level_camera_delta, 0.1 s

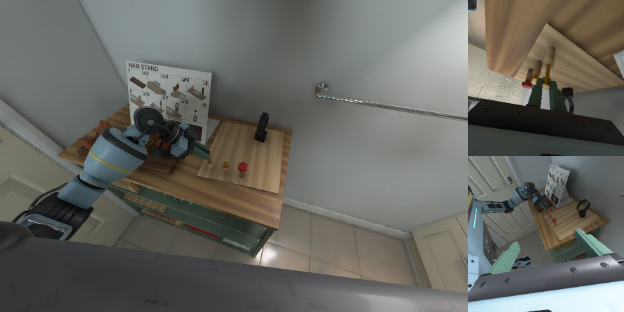R 341 159 112, -78 45 45, 52 6 85, 110. L -100 423 365, 64 77 8, -12 -1 99, 15. Base. Camera 529, 0 77 64, 100 0 0

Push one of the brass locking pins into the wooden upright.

L491471494508505503485 B500500500
